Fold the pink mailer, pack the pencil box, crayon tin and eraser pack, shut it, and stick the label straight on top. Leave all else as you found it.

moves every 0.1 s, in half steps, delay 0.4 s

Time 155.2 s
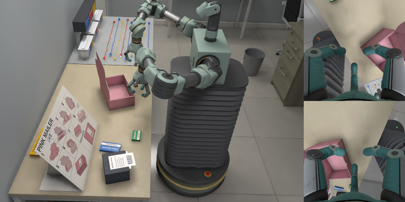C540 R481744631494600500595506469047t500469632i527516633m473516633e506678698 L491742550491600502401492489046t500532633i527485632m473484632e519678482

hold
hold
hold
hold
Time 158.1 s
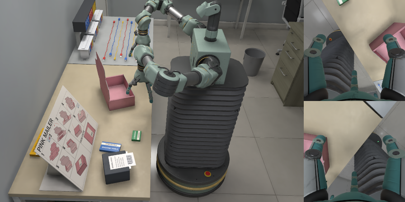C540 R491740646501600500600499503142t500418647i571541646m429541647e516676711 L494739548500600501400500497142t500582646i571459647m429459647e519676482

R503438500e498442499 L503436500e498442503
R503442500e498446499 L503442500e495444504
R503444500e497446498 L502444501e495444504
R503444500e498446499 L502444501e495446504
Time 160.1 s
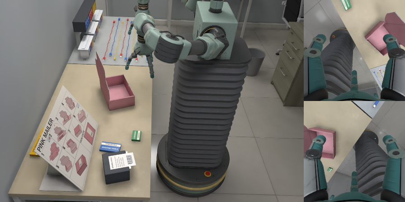C540 R491701646501600500600499503142t500418647i571541646m429541647e516637711 L494701548500600500400500497142t500582646i571459647m429459647e519636482

B502502508
B504504519
B507507530
B509509541
B511511551
B513513560
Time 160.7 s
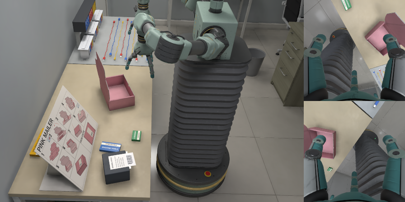C540 R491700645500600500600500504142t500418647i571541646m429541647e515637710 L494700547500600500400500496142t500582646i571459647m429459647e520636481

R504496498 B515514568
B516516575
B517517581
B518519584
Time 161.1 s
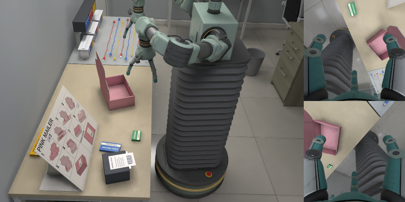C540 R483701631501600500599499514142t500418647i571541646m429541647e501637699 L497700534500600500401500486142t500582646i571459647m429459647e530636472

B518519586
B518520588
B518520588
L504496501 B518519586
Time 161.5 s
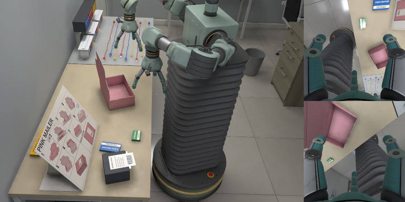C540 R473701603501600500594499534142t500418647i571541646m429541647e476637673 L506700511500600500406500466142t500582646i571459647m429459647e550636456

B517518582
B516517577
B515516571
B514514563
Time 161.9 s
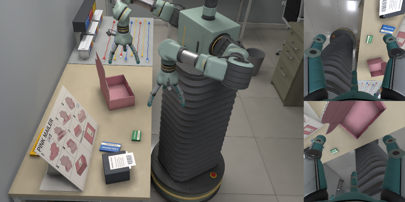C540 R468700567501600500583499556142t500418647i571541646m429541647e455637635 L522700485500600501417500445142t500582646i571459647m429459647e579636443

B512512555
B510509545
B507507535
B505505524
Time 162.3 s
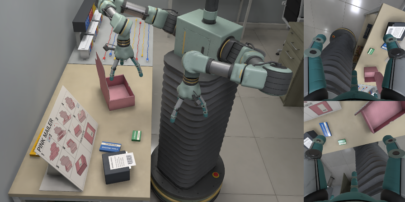C540 R472700534500600501569499572142t500418647i571541646m429541647e444636599 L542700466500600501431500428142t500582646i571459647m429459647e607636437

B503503513
hold
B501500502
B501499503
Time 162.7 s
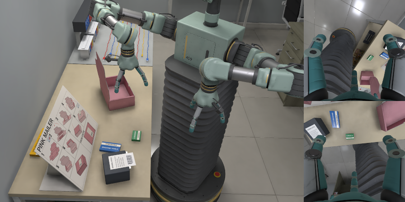C540 R478700514500600501558499581142t500418647i571541646m429541647e441636573 L557700456499600501441500419142t500582646i571459647m429459647e626636437

B502499505
B503499507
B504499509
B504499510
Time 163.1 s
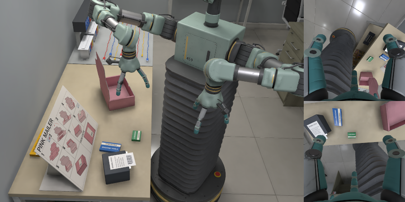C540 R479700512500600500557499582142t500418647i571541646m429541647e441636571 L559700455499600500443500418142t500582646i571459647m429459647e627636436

B505498511
B506498513
B506498515
B506498516
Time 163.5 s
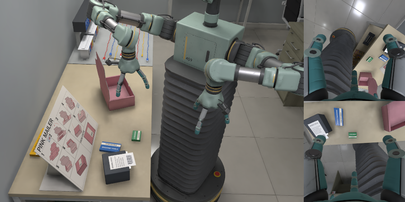C540 R479700509500600500556499583142t500418647i571541646m429541647e440637568 L560700454500600500444500417142t500582646i571459647m429459647e628636437

B507498516
B507498517
B507498518
B508498519
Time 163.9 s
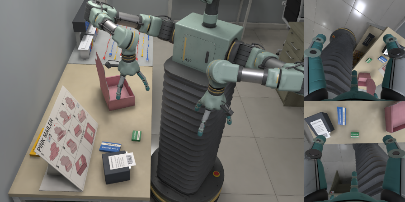C540 R479700505500600500553499585142t500418647i571541646m429541647e438637562 L562700453500600500447500415142t500582646i571459647m429459647e631636437

B508498519
B508498519
B508497519
B508497520
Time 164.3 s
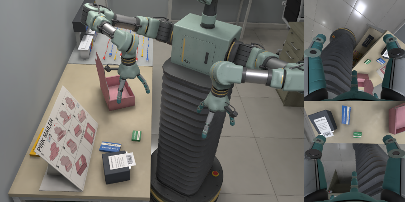C540 R480700498500600501548499588142t500418647i571541646m429541647e436637551 L565700450500600500452500412142t500582646i571459647m429459647e635636439

B508497519
B508498518
B508498517
B507498517
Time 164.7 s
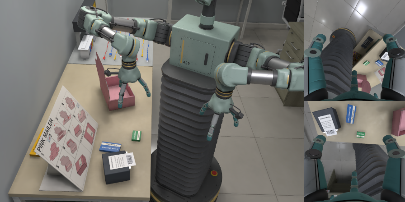C540 R481700491500600501543499590142t500418647i571541646m429541647e434636542 L569700448499600500456500410142t500582646i571459647m429459647e639636440

B506498517
B506498515
B506498514
B505498512
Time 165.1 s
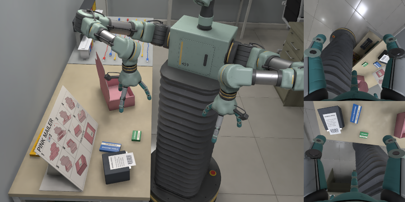C540 R481700485500600500539499592142t500418647i571541646m429541647e433636535 L571700446500600500460500408142t500582646i571459647m429459647e642636441

B504499511
B504499509
B503499508
B503499506
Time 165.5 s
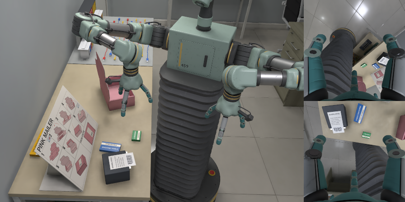C540 R483700480500600501535499594142t500418647i571541646m429541647e432636528 L574700444499600500464500407142t500582646i571459647m429459647e645636443

B502500504
hold
hold
hold
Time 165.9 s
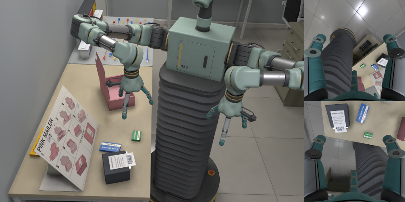C540 R484700476500600501533499594142t500418647i571541646m429541647e431636523 L576700443499600500467500406142t500582646i571459647m429459647e646636444

hold
hold
hold
hold
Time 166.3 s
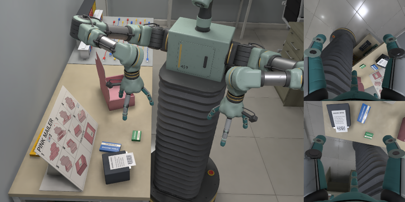C540 R484700475500600501532499595142t500418647i571541646m429541647e432637521 L577700443499600500468500405142t500582646i571459647m429459647e647636444

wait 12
B502501500
B509503502
B519507504
B530512507
B539516509
B546518510
B550519511
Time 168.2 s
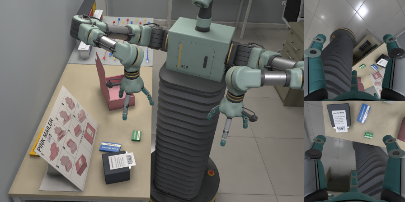C540 R484700475500600500532500595142t500418647i571541646m429541647e432637520 L577700443499600500468500405142t500582646i571459647m429459647e647636443

B551520511
B549519511
B544517510
B537514508
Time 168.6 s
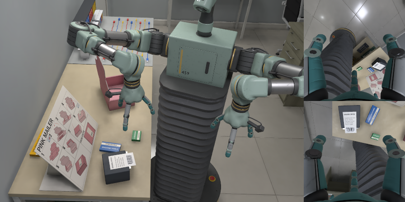C540 R486700457500600500530499595142t500418647i571541646m429541647e432637502 L579700427500600500470500405142t500582646i571459647m429459647e649636430

B527510506
B517506504
hold
hold
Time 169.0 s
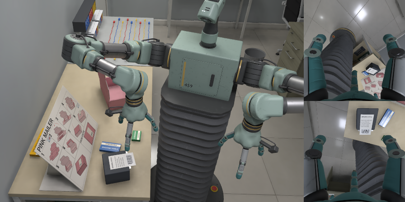C540 R489701431500600501527499596142t500418647i571541646m429541647e434636473 L583700404499600500473500404142t500582646i571459647m429459647e654636408

hold
hold
hold
hold
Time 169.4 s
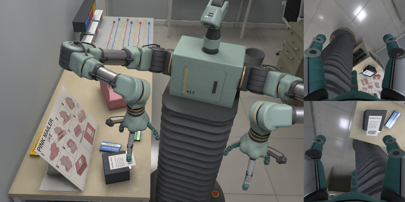C540 R490700424500600501526499597142t500418647i571541646m429541647e434636468 L585700398499600500474500403142t500582646i571459647m429459647e655636404

hold
hold
hold
hold
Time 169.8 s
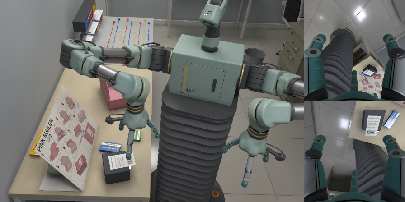C540 R490700426500600500526500597142t500418647i571541646m429541647e434637468 L584700400499600500474500403142t500582646i571459647m429459647e654636404

hold
hold
R458496534500516500500t500503500i497498500m503499500
R417494566500532500500t500511500i490494500m510494500
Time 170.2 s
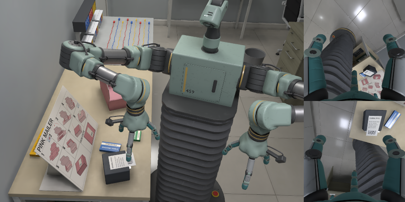C540 R490700424500600501526499597142t500418647i571541646m429541647e434636467 L584700399499600500474500403142t500582646i571459647m429459647e654636404

R378490597500546500500t500512500i489494500m510494500
R368490607500548500500t500510500i490494500m509495500
R367490608500550500500t500507500i490494500m509495500
R369492605499550502500t500505500i491495500m509495500
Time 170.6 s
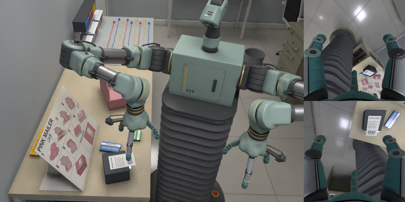C540 R487700426500600501529499596142t500420647i569539647m431540647e431637473 L584700398499600500474500403142t500582646i571459647m429459647e654636404

R370492601499550502500t500505500i496498500m508496500
R368492597502548501500t500506500i497498500m503498500
R365492595502548501500t500499500i496498500m503498500
R361492592502548501500t500508500i483490499m515491499
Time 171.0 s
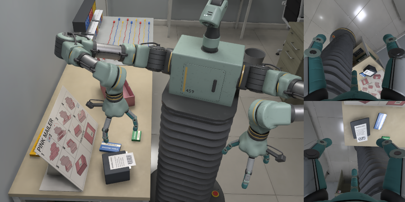C540 R468699441501600500551500586117t500433647i556532647m442533647e422642494 L584700399499600500474500403142t500582646i571459647m429459647e655636404

R358494587502548501500t500503500i499500500m501499500
R356494583502548501500t500505500i499499500m502499500
R353496576502546501500t500500499i508505500m493504500
R351496572502546501500i505503500
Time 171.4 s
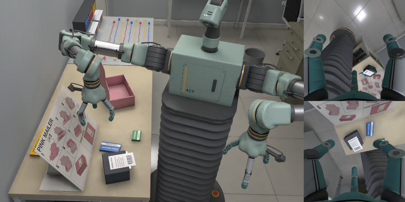C540 R444698459501600499575500566102t500438647i549528647m450529647e418656526 L584700399499600500474500403142t500582646i571459647m429459647e654636404

R349496571503546502500
R349496571502546504500
R349496571502546504500e505488516 Le498500499
R351500570500544503500e499480504 L503498502
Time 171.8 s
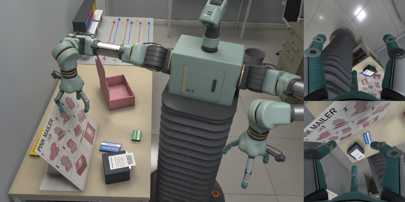C540 R423698471501600499589499546093t500443647i546527647m453527647e420665537 L584700399500600500474500403142t500582646i571459647m429459647e654636404

R357522564500542503500e500476497 Le498500499
R369554558500536503500
R409598537500524503500
R446632520
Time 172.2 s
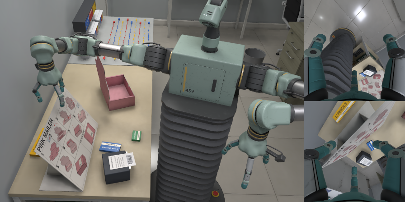C540 R399698482501600499598499522099t500442646i550529647m450529647e422668543 L584700399500600500474500403142t500582646i571459647m429459647e654636404

R474652506500506503500
R487660501
R491658499
R493646500
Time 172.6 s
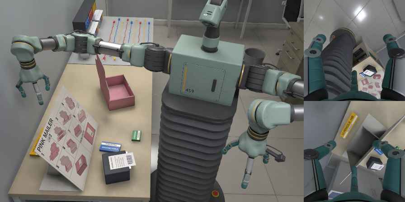C540 R377705492501600500600499501099t500442646i550529647m450529647e422666543 L584700399500600500474500403142t500582646i571459647m429459647e654636404

R496606499
R498562499
hold
R502504501
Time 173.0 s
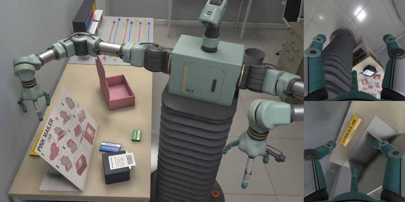C540 R373731493501600500600499498099t500442646i550529647m450529647e422668544 L584700399500600500474500403142t500582646i571459647m429459647e655636404

R503498502
hold
hold
hold
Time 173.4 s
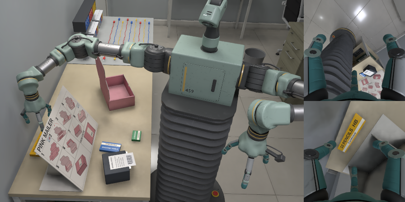C540 R372746493500600500600500498099t500442646i550529647m450529647e421668541 L584700399500600500474500403142t500582646i571459647m429459647e654636404

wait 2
R506494499
R507494497
hold
R504496501
